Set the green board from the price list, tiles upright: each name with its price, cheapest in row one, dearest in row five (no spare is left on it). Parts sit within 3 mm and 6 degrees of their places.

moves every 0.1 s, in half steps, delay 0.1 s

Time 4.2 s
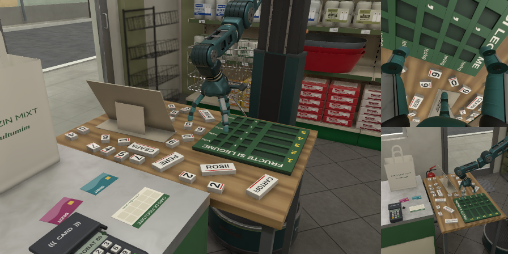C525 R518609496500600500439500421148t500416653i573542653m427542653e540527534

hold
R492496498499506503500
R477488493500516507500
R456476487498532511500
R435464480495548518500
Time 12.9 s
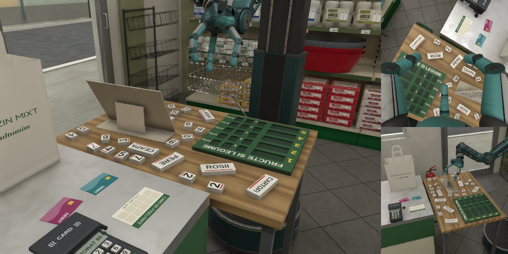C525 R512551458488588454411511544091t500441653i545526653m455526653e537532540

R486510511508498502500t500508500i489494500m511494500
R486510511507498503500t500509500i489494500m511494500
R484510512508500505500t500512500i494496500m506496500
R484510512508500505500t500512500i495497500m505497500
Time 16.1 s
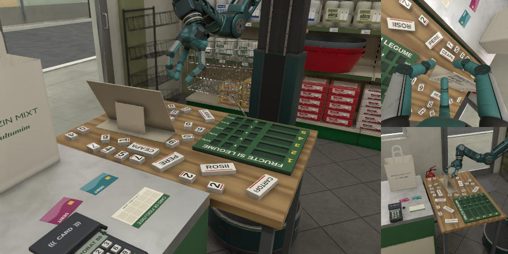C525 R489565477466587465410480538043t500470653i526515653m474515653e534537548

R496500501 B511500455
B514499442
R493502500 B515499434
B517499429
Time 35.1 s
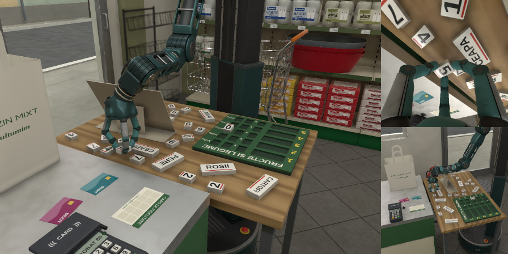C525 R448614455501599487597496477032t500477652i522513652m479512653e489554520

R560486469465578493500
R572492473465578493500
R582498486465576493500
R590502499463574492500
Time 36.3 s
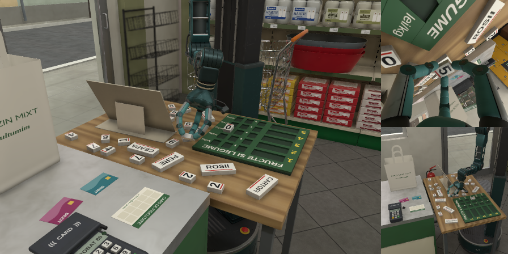C525 R499610471469576443483437425032t500477652i522513652m479512653e506564553

R580496586492546458500
R577498586497546455500
R576498585506548454500
R574498584513548454500
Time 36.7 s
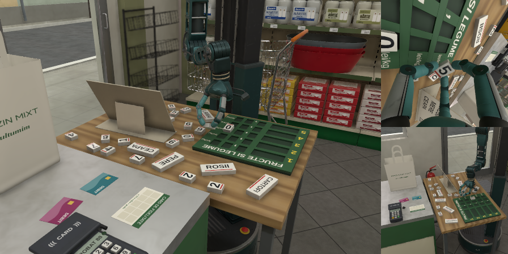C525 R516610490474583450441446440032t500477652i522513652m479512653e502564569

R572502580522552453500
R569504574527556455500
R560508565534558460500
R551514555538560464500
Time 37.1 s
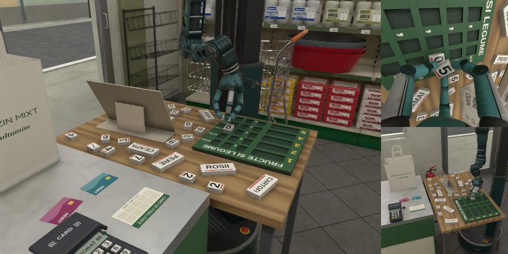C525 R532611508487595473409477464032t500477652i522513652m479512653e497562576

R537516537535554472500
R521514522528542481500
R510514510516524490500
R503514502507510495500
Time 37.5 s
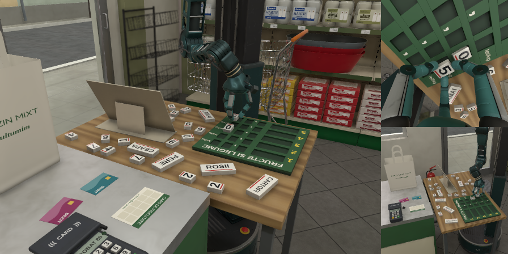C525 R539614516499600499400499496032t500477652i522513652m479512653e498562577

R500512500
hold
R501502498
hold
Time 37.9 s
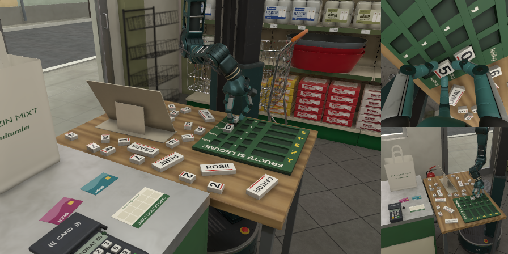C525 R539616516500600500400500498032t500477652i522513652m479512653e498562578

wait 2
R497508500500502500500
R496516502
R496518502500502500500
R499514502
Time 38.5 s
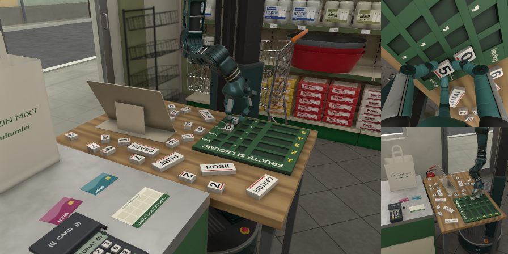C525 R539618516500600500400500499032t500477652i522513652m479512653e498562578

R499510502
R500506500
hold
hold
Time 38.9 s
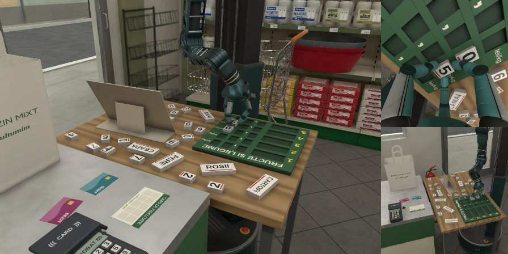C525 R538620516500600500400500499032t500477652i522513652m479512653e498562578

Rt500500501i500500501m501500499
hold
Ri499500501
Ri500500499m501500500
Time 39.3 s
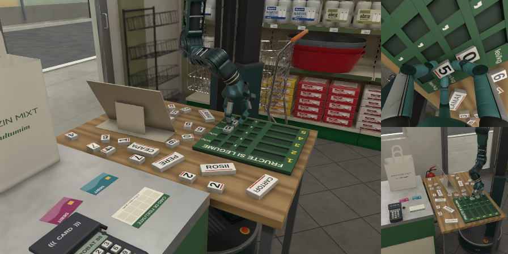C525 R539620516500600500400500499033t500475653i522513653m479512653e498562578

R500500503t500500499m500500501
R502500504t500499499i502501499m499500500
R502498504t500498499i502501500m499501500
R500492503t500498499i503502500m498501499
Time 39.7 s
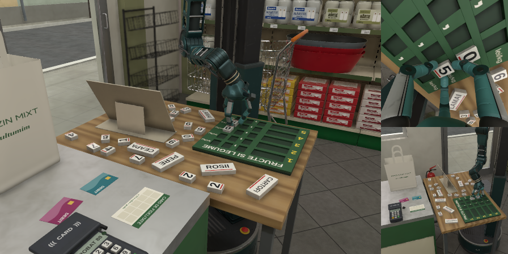C525 R539620517500600500400500499035t500475653i523513652m478513653e498562579

R500486503t500496500i503502500m496502500
R503484505m496503500
R504484508i501500500
R497482498500500503500
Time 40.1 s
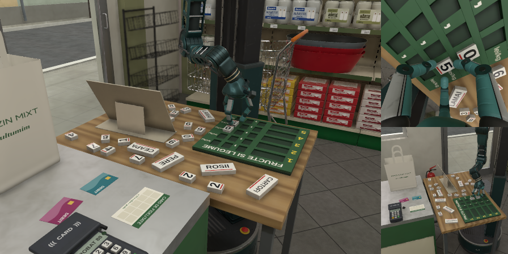C525 R539618518500600500400500499042t500471652i526515652m475515653e497562579

R484482482502500507500t500499500
R460486453503502510500
R439492429503506512500
R427496415504510514500
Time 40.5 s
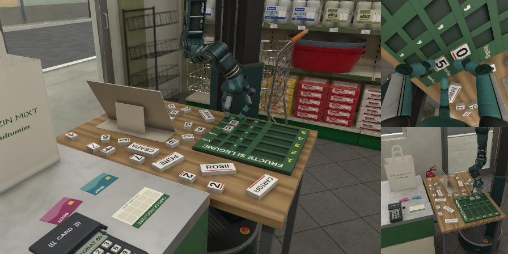C525 R535614514496600501400496500044t500470652i526515652m473515653e500563576

R419498408506510515500
R414498409508510516500
R411496409510508516500
R410496414513506513500
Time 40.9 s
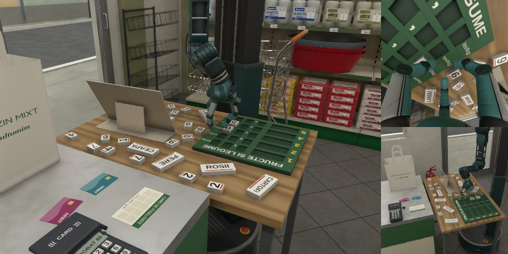C525 R518614495487599506401486507044t500470652i526515652m473516653e505564558

R408498417515504510500
R401500425519502508500
R394498431522502505500
R386500448523502500500
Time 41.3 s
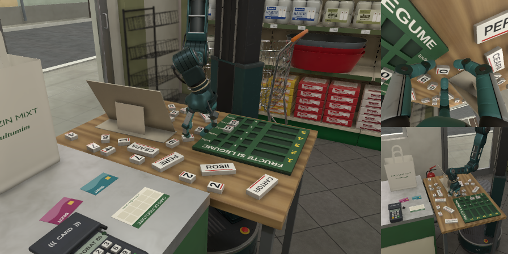C525 R498613478480596519403479508044t500470652i526515652m473516653e501560534

R382502468522502495500
R378500490520500490500
R375498506514500488500
R377498523507498485500
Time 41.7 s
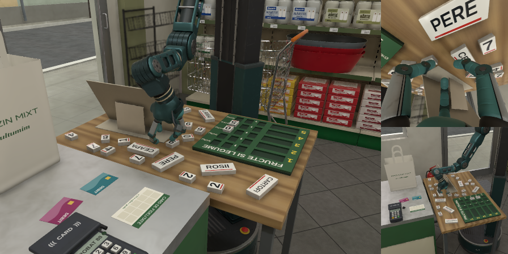C525 R472613470484593534402481505044t500470652i526515652m473515653e487549513

R379498537502494481500
R383498548495490478500
R388500555486486476500
R397506559477478477500
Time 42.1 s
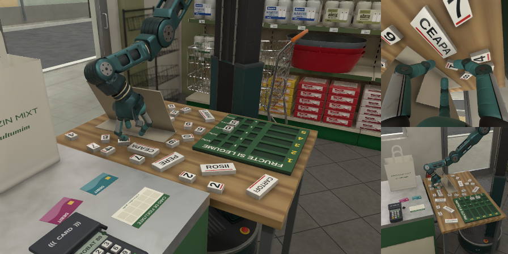C525 R447612477496593536400495501044t500470652i526515652m473515653e468537508

R414510557470474479500
R445516544470476486500
R473520525477482494500
R494518508486490502500
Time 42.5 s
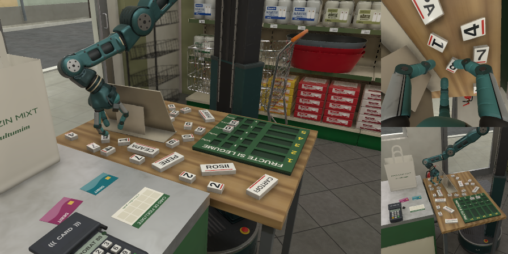C525 R429614488506598517402509485044t500470652i526515652m473516653e453531515

R498510499
R501506498499500502500
hold
hold
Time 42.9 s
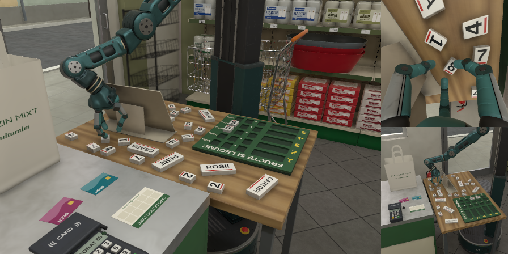C525 R428617489505599511402507480044t500470652i526515652m473516653e454534518

hold
hold
hold
R501510498495498503500t500494500i505503500m495503499
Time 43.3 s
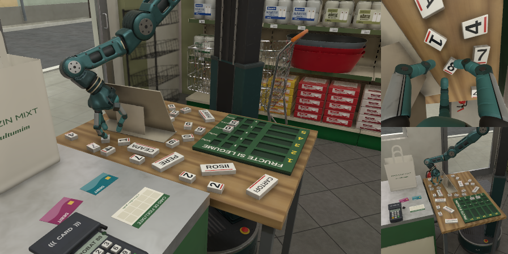C525 R428617489505599511402507480044t500470652i526515652m473516653e454534518

R500520500489498504500t500493500i506503500
R500524503489500504500m495503500
R499520502492500504500m498501500
R500514500495500503500
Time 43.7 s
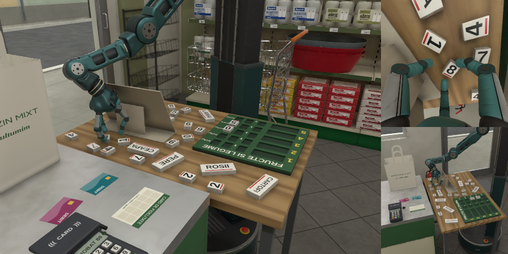C525 R428620489503600505402504479056t500464652i531518652m469518652e457538521

R500508500
hold
R498500499
hold
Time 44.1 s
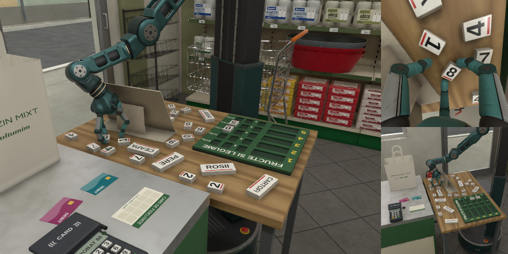C525 R427622489501600503402502479057t500463652i532518652m468518652e457539521

hold
Rt500504501i496498501m504498501
hold
Rt500503500i496498500m504498500
Ri496498500m504498500
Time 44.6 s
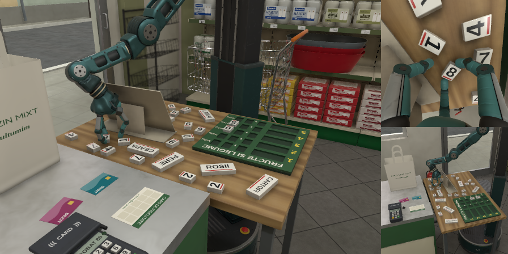C525 R427622489501600503402502479051t500466653i529517653m471517653e457539521

hold
Ri497498500
Ri496498499m504498499
Ri494497498m506497498
Ri493496498m507496498
hold
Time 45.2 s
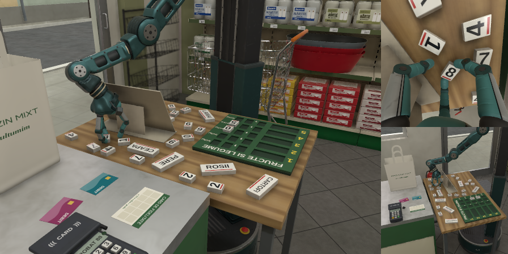C525 R427622489501600503402502479046t500467652i526515653m473515653e457539521

Ri493496498m507496498
hold
R500496500
R501482498507500498500
R505466494518504496500
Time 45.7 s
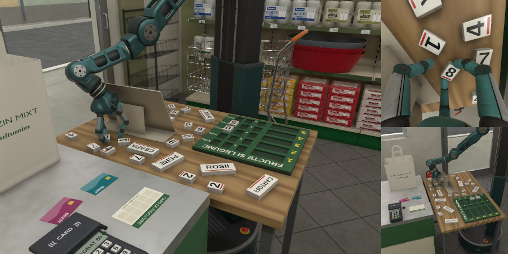C525 R427622489501600503402502479046t500467652i526515653m474515653e457539522

R523456477536510503500
R550454463549516513500
R582464450551516522500
R608478450543514529500
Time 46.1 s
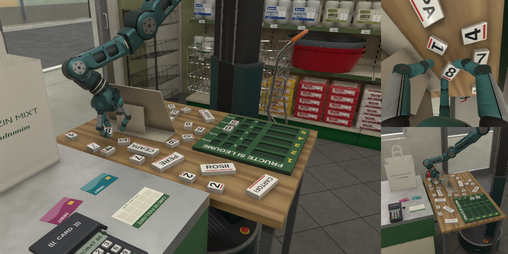C525 R432614486499597526401503486046t500467652i526515653m474515653e458532511

R620490454532510533500
R625498464523508536500
R628504471510506536500
R629506479501506534500
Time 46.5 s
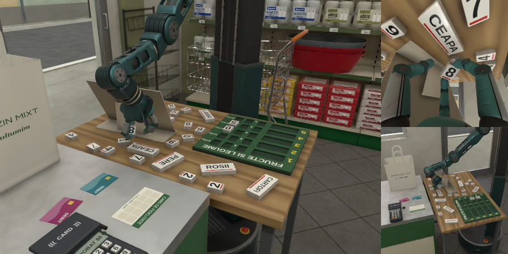C525 R456611476480584550402482492046t500467652i526515653m474515653e477536502

R627502493491508531500
R627500506482512529500
R625498525473514522500
R622496535466516514500
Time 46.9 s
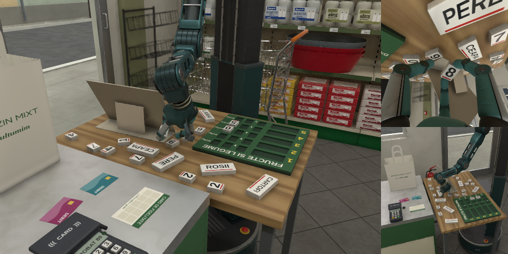C525 R483611474463580548409458500046t500467652i526515653m474515653e498550511

R620496548464516507500
R614496556464516500500
R610498561463514492500
R609498563466512486500
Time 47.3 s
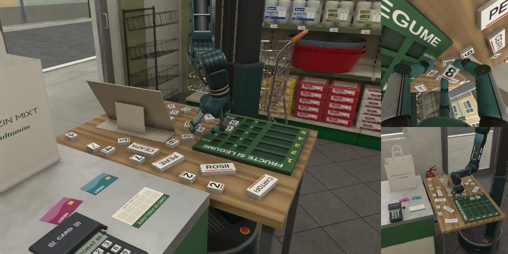C525 R509611483462587531413455521046t500467652i526515653m474515653e508561534

R608500567470510479500
R605500570473510476500
R602502570477510471500
R596506565480510467500
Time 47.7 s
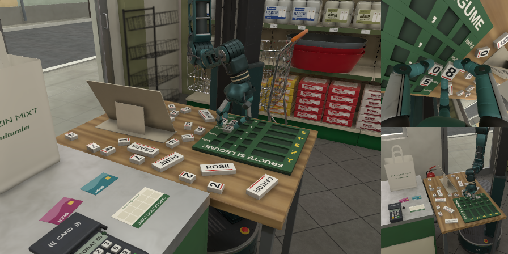C525 R533611497475596512411473536046t500467652i526515653m474515653e506564556

R578510553485512468500
R556514539490512474500
R532516520494508482500
R515518507496504492500
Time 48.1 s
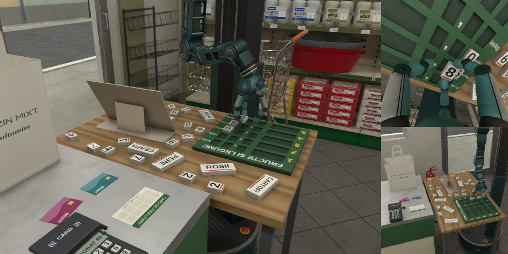C525 R550613509496600501411496545046t500467652i526515653m474515653e498563569

R504514501500502497500
R501508498
hold
hold
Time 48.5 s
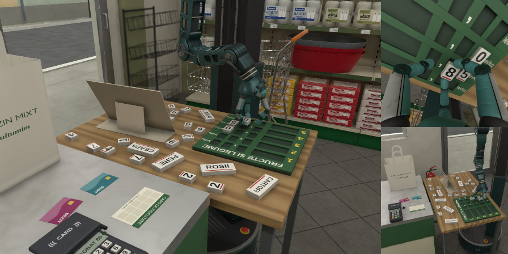C525 R552616510500600500412500547046t500467652i526515653m474515653e496563570

hold
R497508500500502500500
R494516501500504500500
R494518501
R497516500
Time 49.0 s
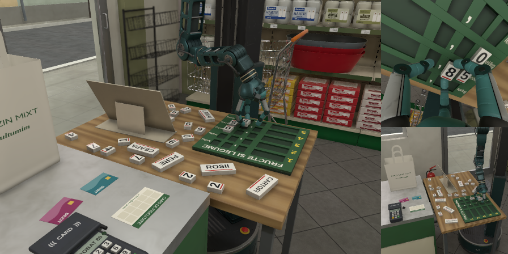C525 R552618510500600500412500548046t500467652i526515653m474515653e496563571

R500510500
hold
R500502500
hold
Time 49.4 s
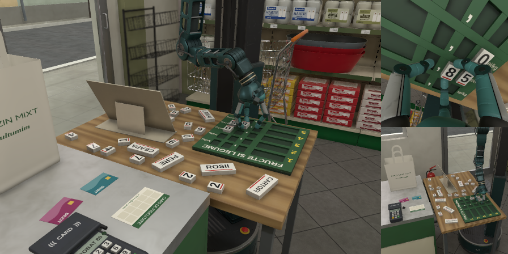C525 R551620510500600500413500549046t500467652i526515653m474515653e496563571

hold
hold
Ri499500500m501500500
hold
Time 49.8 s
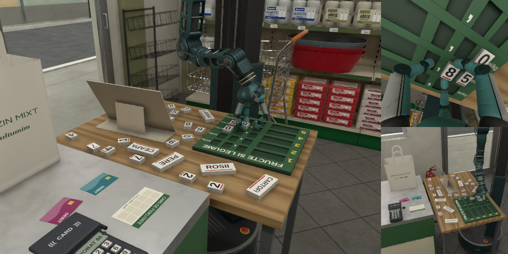C525 R551620510500600500413500549046t500467652i526515653m474515653e496563571

Ri501500500m499500500
R500496500t500498500
R497482498500502500500t500497500i501501500m499501500
R489470494499504502500t500497500i502501500m498501500
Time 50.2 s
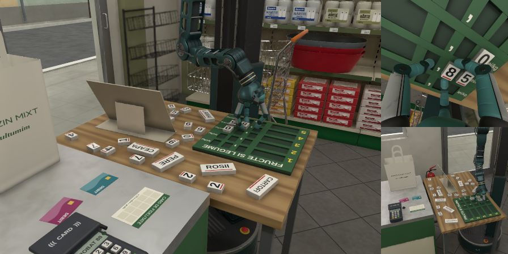C525 R551620510500600500413500549048t500466652i528516653m472516653e496563571

R468466480502510504500t500496500i505503499m495503499
R443470463505516507500t500498500
R420478447507524511500
R406488439509528515500
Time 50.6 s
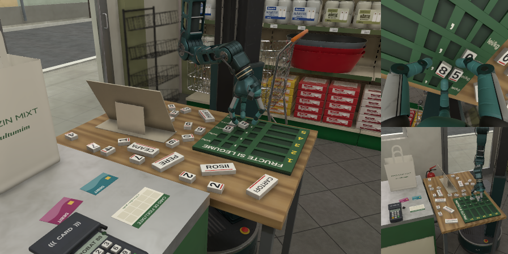C525 R545613506498600502416497555057t500462653i531518653m469518653e498563571

R398496435512530514500
R398498435511530511500
R397500437511528511500
R393500439513524510500
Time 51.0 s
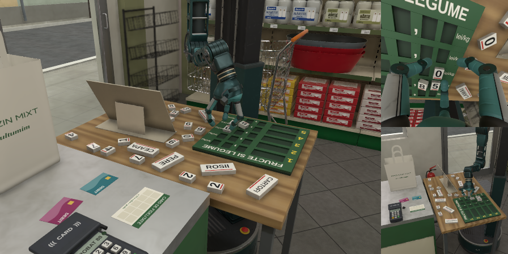C525 R524612493491599511431486571059t500462653i533519652m467519652e504564563

R392500440514522508500
R391500442512520507500
R390502446512518504500
R387500452512518501500
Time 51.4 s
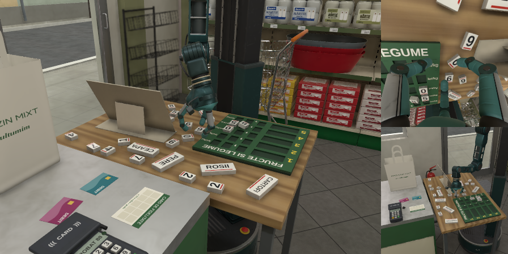C525 R501612481489597522444475579059t500462653i533519652m467519652e504563547

R384500460508516499500
R382500468505514497500
R381500480501512496500
R381500490494512495500
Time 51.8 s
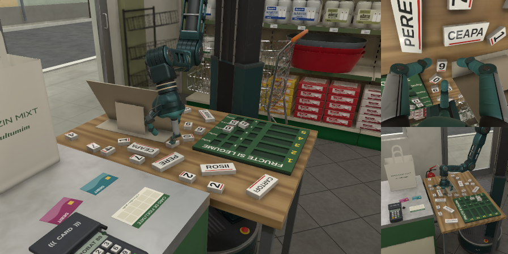C525 R476612472493595530454470584059t500462653i533519652m467519652e495559531

R379502502488512496500
R380504507485512496500
R380504513481512498500
R381506516477510500500
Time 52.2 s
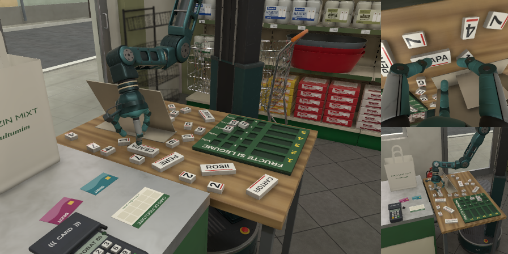C525 R450612471500597524461478589059t500462653i533519652m467519652e482555527

R387508518475508503500
R398508519476508504500
R429510516479506504500
R460514509485502503500
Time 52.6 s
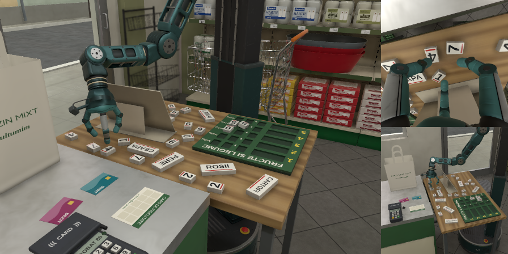C525 R426614475501600507467493594059t500462653i533519652m467519652e470552530

R483514502
R496510499
hold
R503502500500500500500
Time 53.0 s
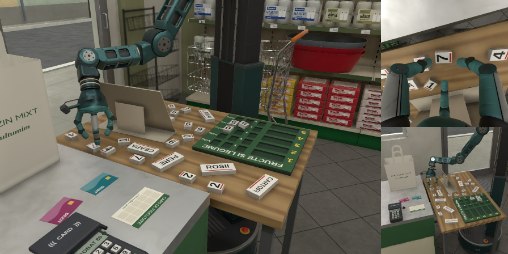C525 R420617476500600500468500595059t500462653i533519652m467519652e468551531

hold
hold
R498510499500498500500
R498522496500496500500
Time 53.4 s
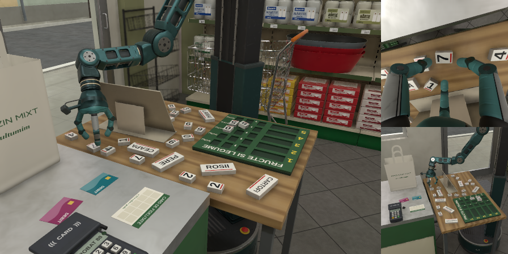C525 R421617475500600500468500595059t500462653i533519652m467519652e468551531

R498524496
R500520497
R500514500
R500508500
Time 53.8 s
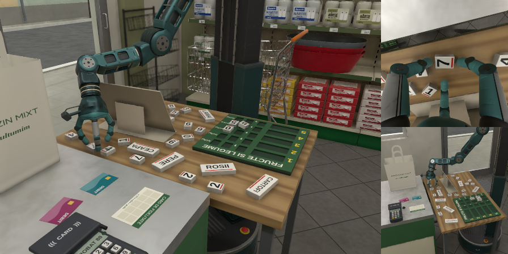C525 R420622475500600500466500594059t500462653i533519652m467519652e467550530

hold
R500500500
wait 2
Rt500507500i496498500m504498500
hold
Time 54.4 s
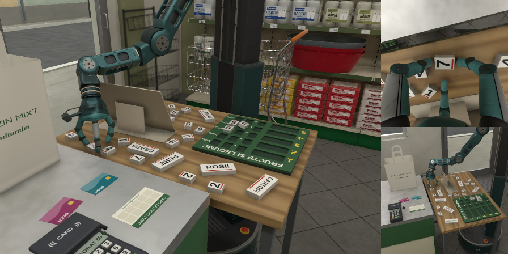C525 R421623475500600500467500594059t500462653i533519652m467519652e466550530

Rt500507500i496498500
Ri496498500m502499500
Ri496498500
Rt500502500i496498500
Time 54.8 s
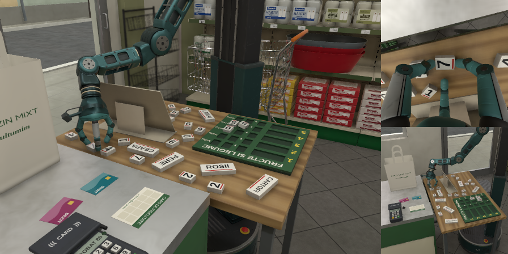C525 R421623475500600500467500594048t500470653i528516652m471517652e466550530

hold
Rt500504499i496498500
hold
Rt500505498i495497499
Ri494497499
hold
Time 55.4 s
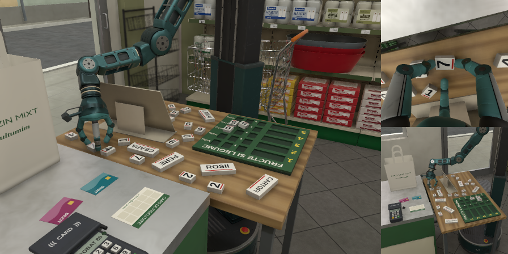C525 R421622475500600500467500594046t500471653i527516653m471517652e466550530

R500498500
R500482500500498500500
R504466498503492502500
R519460489509472512500
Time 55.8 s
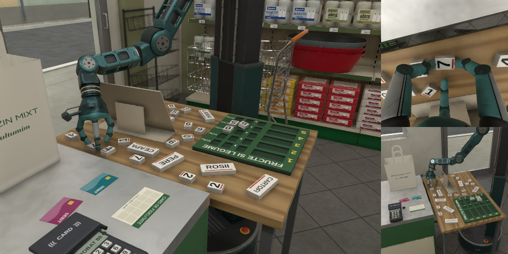C525 R421621475500600500466500594046t500471652i527516654m471517652e467550530

R533460480513450523500
R552466472519434528500
R565472470523428529500
R573480469526426528500
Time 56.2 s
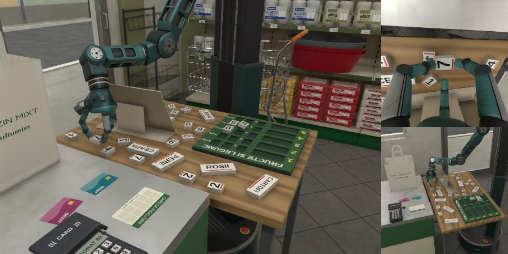C525 R427613472484599506439485578046t500471652i527516654m471517652e473552528

R580488469527426527500
R585494473526426525500
R585496476521426525500
R589500481520426523500
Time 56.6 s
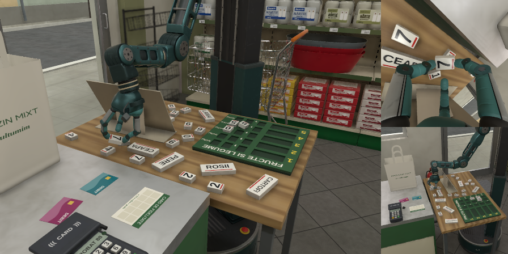C525 R443609465460591509414459530046t500471652i527516654m471517652e484553523

R588500485518426522500
R589502494514424521500
R586500501510424520500
R585500511508422519500
